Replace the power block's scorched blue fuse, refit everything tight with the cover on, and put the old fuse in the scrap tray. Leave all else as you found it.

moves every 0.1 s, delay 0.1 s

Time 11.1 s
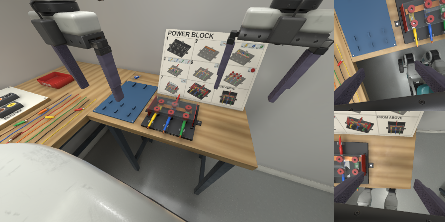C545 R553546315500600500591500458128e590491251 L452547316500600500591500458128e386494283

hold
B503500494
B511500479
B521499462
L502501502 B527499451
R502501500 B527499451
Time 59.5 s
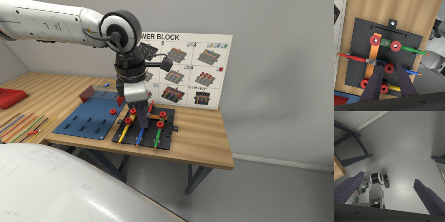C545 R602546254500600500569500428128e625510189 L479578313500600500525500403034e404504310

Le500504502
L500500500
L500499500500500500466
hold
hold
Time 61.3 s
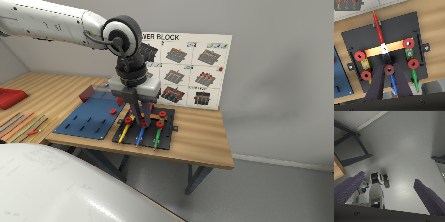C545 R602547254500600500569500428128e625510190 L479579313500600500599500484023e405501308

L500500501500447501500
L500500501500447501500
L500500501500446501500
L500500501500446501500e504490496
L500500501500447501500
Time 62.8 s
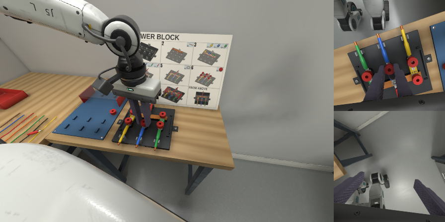C545 R602547254500600500569500428128e625510189 L479579313500600500402500522023e409487301

R500500500 L500500500500447501500e502497499
L500500500500446501500e502498500
L500500500500446501500e501500501
L500500500500447501500e502498500
L500500500500451500510
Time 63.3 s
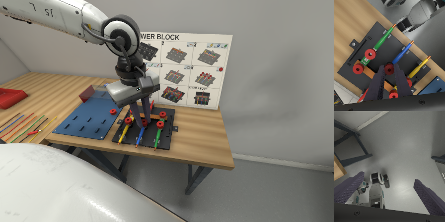C545 R602546254500600500569500428128e625510190 L479579313500600500431500428023e409487301

L500500500500469500500
hold
hold
L500500500500504500500
L500500500500522500500
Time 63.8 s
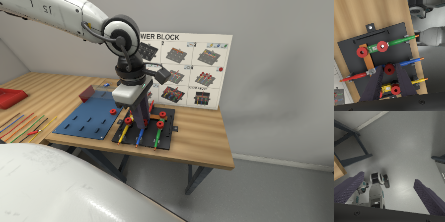C545 R602547254500600500569500428128e625510189 L479579313500600500472500404033e410485299

L500500500500542500500e495514510
L500500500500551500500
L500500500500552500500
L500500500500553500500e496514508
L500500500500553500500
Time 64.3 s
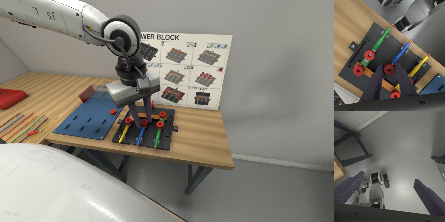C545 R602547254500600500569500428128e625510189 L479579313500600500415500448033e408490303

L500500501500552500500e497513507
L500500500500552500500
L500501500500552500500
L500500500500552500500e497511506
L500500500500553500500
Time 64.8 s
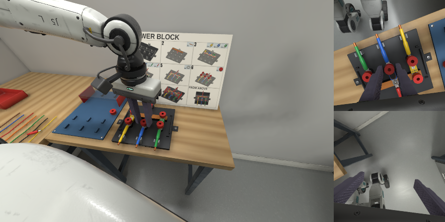C545 R602546254500600500569500428128e625510189 L479579314500600500410500545033e406496306

L500500500499553500500
L500500500499552500500e498510505
L500500500500552500500
L500501500500552500500
L500500500500552500500e498509504
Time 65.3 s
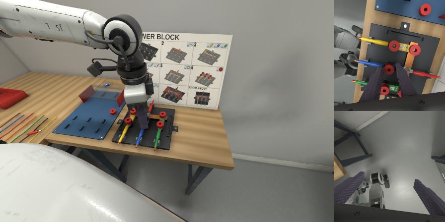C545 R602546254500600500569500428128e625510189 L479579313500600500490500600033e405502309

L500500500500552499500
L500500500499553500500
L500500500500553500500e501499500
L500500500500552500500
L500500500500552500500
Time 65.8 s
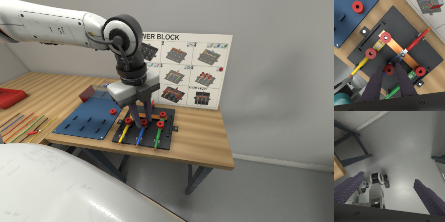C545 R602547254500600500569500428128e625510189 L479579314500600500579500561033e404505310

L500500500500552500500e501498499
L500500500500553500500
L500500499500553500500
L500500500499552500500e501498500
L500500500500548500500
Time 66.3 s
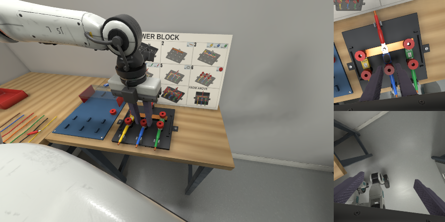C545 R602547254500600500569500428128e625510190 L479579313500600500594500466033e404505310

L500500500500530500500
L500500500500511500500
L500500500
L500500500500499500467
hold
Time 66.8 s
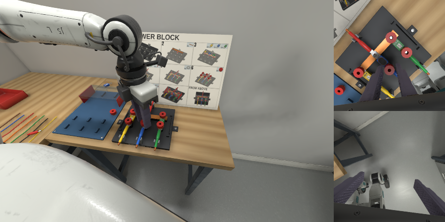C545 R602547254500600500569500428128e625510189 L479579313500600500568500427033e404505310

hold
hold
hold
hold
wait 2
L500500500500478501500
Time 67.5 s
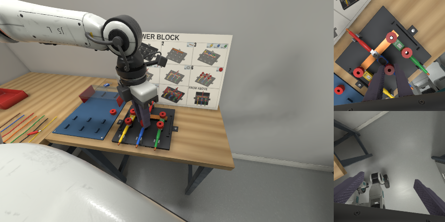C545 R602547254500600500569500428128e625510189 L479579314500600500569500428024e404505310

L500500500500456501500
L500500500500448500500e501493496
L500500500501448501500
L500500500500448501500e502492497
L500500500500447500500
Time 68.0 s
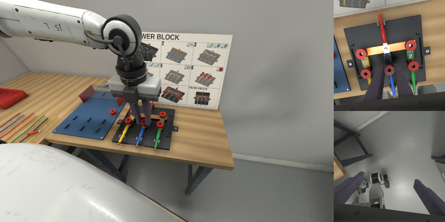C545 R602547254500600500569500428128e625510189 L479579314500600500600500492024e405501309

L500500500500447501500
L501500500500448501500e502490496
L501500500500448500500
L501500500500447500500
L501500500500447500500e504490495
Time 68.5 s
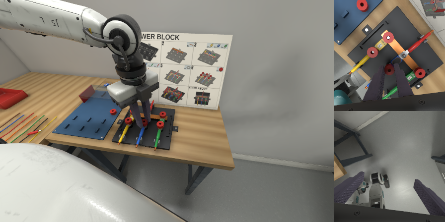C545 R602547254500600500569500428128e625510190 L479579314500600500560500580024e406496306

L501500500500448500500
L501500500500448500500
L501500500500448500500e506488493
L501500501500448501500
L501500501500447500500e506489494
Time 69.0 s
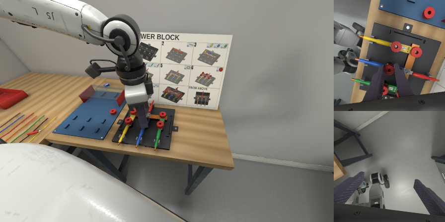C545 R602547254500600500569500428128e625510190 L479579313500600500464500593024e408490302

L501500501500447500500e502496498
L501500501500448500500e500501501
L501500501500448500500e501500500
L501500501500447500500e501499500
L501500501500447501500e501499500
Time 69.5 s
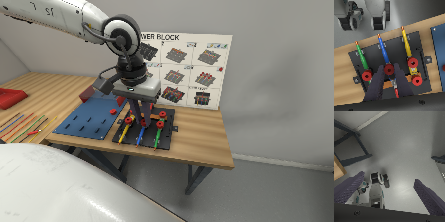C545 R602547254500600500569500428128e625510190 L479579313500600500402500520024e409487301

L500500501500448501500e500501501
L500500501500448501500e501500500
L500500501500448501500e501500501
L500500501500447501500
L500500501500451501510e507489494
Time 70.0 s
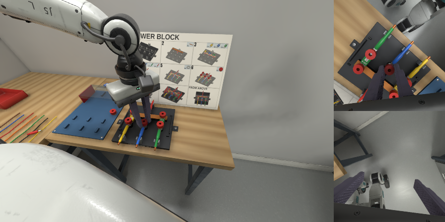C545 R602546254500600500569500428128e625510190 L479579313501600500431500428024e409487301

L500500501500470501508
hold
L500500501500499501500
hold
hold
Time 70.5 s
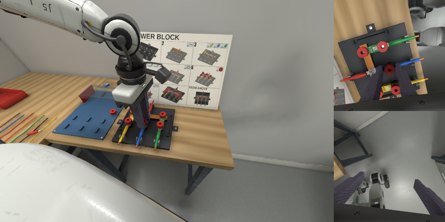C545 R602546254500600500569500428128e625510190 L479579314500600500472500404032e411484298

L500500499500504500500
L500500499500522500500
L499500500499542500500
L499500500499551500500e492517511
L500500500500552500500
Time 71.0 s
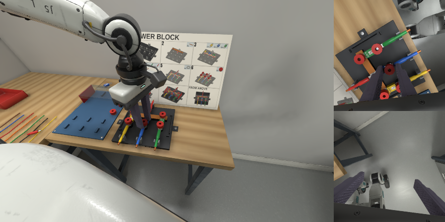C545 R602546254500600500569500428128e625510190 L479579313500600500442500419032e410486300

L500500500500552500500
L500500500500553499500e495515508
L500500500500553499500
L500501500500552500500
L500500500500552500500e497511506
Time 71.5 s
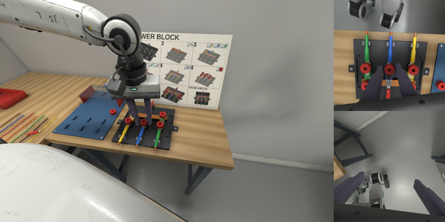C545 R602546254500600500569500428128e625510189 L479579313500600500400500506032e406494305

L500500500500552500500
L500500500500552500500
L500500500500553500500e498511506
L500500500499553500500
L500501500499552500500
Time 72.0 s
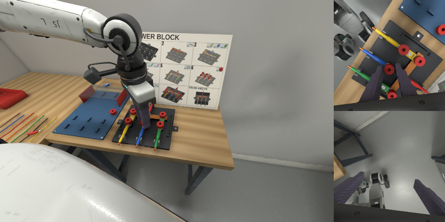C545 R602547254500600500569500428128e625510190 L479579313500600500452499588032e405500308

L501500500500552499500e497509503
L500500500500552500500
L499500500500552500500e499509504
L500500500500553500500
L500500500500553500500e500500500
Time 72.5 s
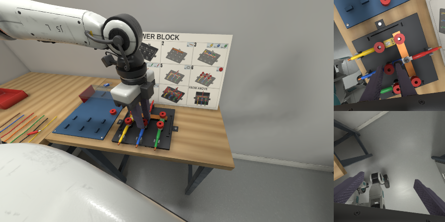C545 R602547254500600500569500428128e625510189 L479579313500600500548500588032e404504310

L500500500499552500500
L500500500499552500500
L500500500500552500500e500498499
L500500500500553500500
L500500500500553500500
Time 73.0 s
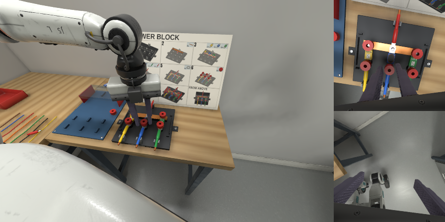C545 R602547254500600500569500428128e625510189 L479579313500600500600500506032e404504310

L500500500500552500500e500500500
L500500500500548500500
L500500500500530500500
L500500500500510500500
hold
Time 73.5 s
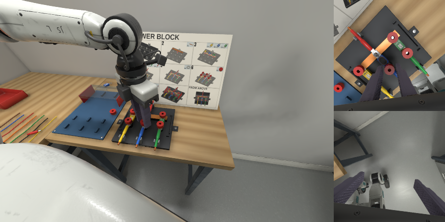C545 R602546254500600500569500428128e625510190 L479579314500600500570500428032e404505310

L500500500500500500467
hold
hold
hold
hold
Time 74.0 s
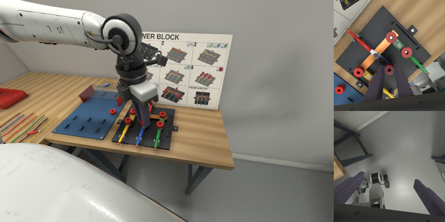C545 R602546254500600500569500428128e625510190 L479579313500600500569500427024e404505310

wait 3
L500500500500478500500
L500500500500455500500
L500500500500448500500
L500500500500448500500
L500500500500448500500
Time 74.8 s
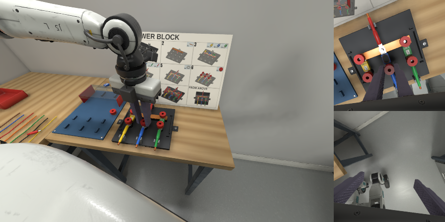C545 R602546254500600500569500428128e625510190 L479579313500600500596500473024e404502309

L500500500500448501500e503492497
L500500500500447501500
L500500500500447500500
L500500500500448500500e503490495
L501500500500448501500
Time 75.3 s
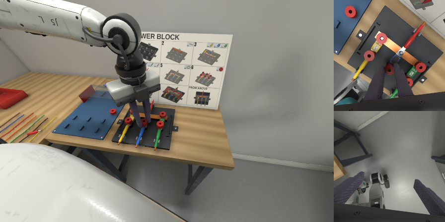C545 R602546254500600500569500428128e625510190 L479579313500600500574500567024e405497306

L501500500500447501500
L501500500500447500500e504490494
L501500500500448500500
L501500500500448500500
L501500501500447500500
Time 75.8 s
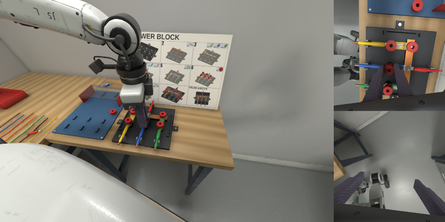C545 R602546254500600500569500428128e625510189 L479579313500600500484500599024e408490303

L501500501500447500500e503493496
L501500501500448500500e500499499
L501500501500448500500e499502501
L501500501501448500500e500501501
L501500501501448500500e499501501
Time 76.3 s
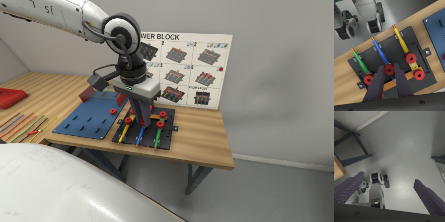C545 R602546254500600500569500428128e625510190 L479579313500600499408500539024e409487301

L500500501500447500500e500501501
L500500501500447500500e501499500
L500500501500448501500e502499500
L500499501500448501500e502498499
L500499501500447501500
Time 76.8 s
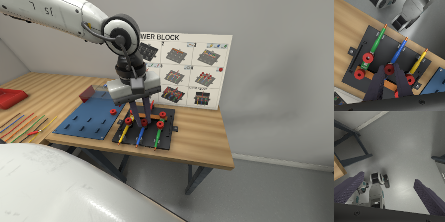C545 R602547254500600500569500428128e625510190 L479579313500600500418500443024e409487301

L500499501500451501510e508487492
L500499501500470501509
L500499501500490501500
hold
L500500499500504500500
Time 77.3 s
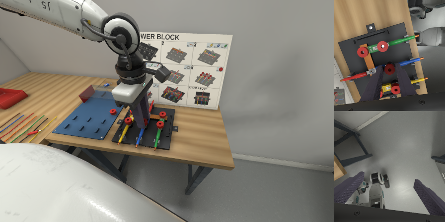C545 R602546254500600500569500428128e625510190 L479579314500600500472500404034e411483298

L500501499500523500500
L500501500500542500500
L500500500500551500500e493516511
L500500500500552500500
L499500500500552500500
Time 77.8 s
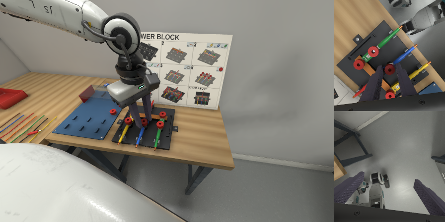C545 R602546254500600500569500428128e625510189 L479579313500600500426500432033e409487301

L500500500500553500500e495514509
L500500500500553500500
L500501500500552500500
L500500500500552500500e496513506
L500500500500552500500
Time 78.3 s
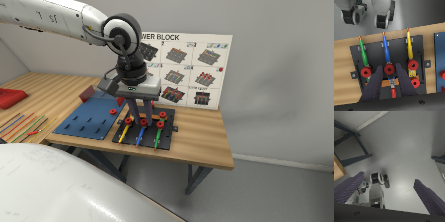C545 R602547254500600500569500428128e625510189 L479579314500600500403500526033e406494305

L500500500500552500500
L500500500499553500500e498510506
L500500500499553500500
L500500500500552500500
L500500500500552499500e498510504
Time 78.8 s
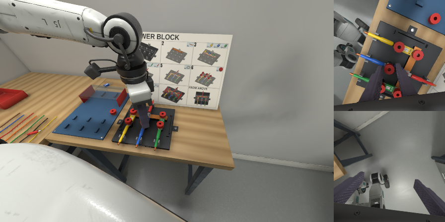C545 R602546254500600500569500428128e625510189 L479579314500600500471500596033e405500308

L500500500500552500500
L500500500500552500500
L500500500500553500500e499509504
L500500500499553500500e499505502
L500501500499552500500
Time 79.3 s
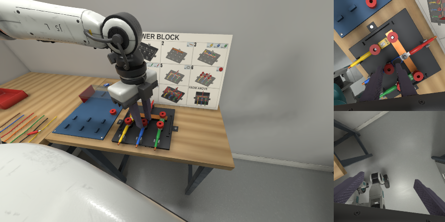C545 R602547254500600500569500428128e625510190 L479578314500600500565500576033e404504310

L500500500500552500500
L500500500500552500500
L500500500500552500500e500496499
L500500500500553500500
L500500500500553500500
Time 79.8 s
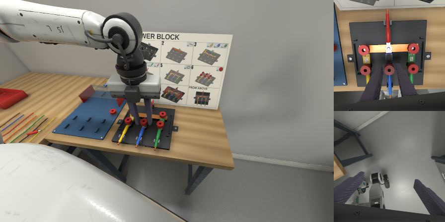C545 R602546254500600500569500428128e625510189 L479579314500600500599500486033e404505310

L500500500500549500500e500498499
L500500500500530500500
L500500500500510500500
L500500500
L500500500500499500467
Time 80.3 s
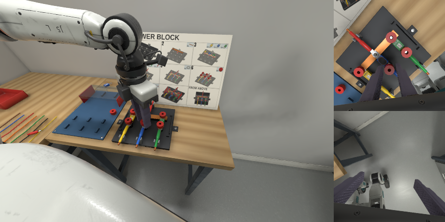C545 R602547254500600500569500428128e625510190 L479579314500600500568500427033e404504310

hold
L500500500500500500500
hold
hold
hold
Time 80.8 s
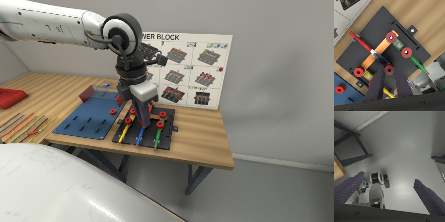C545 R602547254500600500569500428128e625510189 L479579313500600500569500427023e404504310

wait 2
L500500500500478500500
L500500500500455500500
L500500500500448500500
L500500500500448500500e501493496
L500500500500448500500
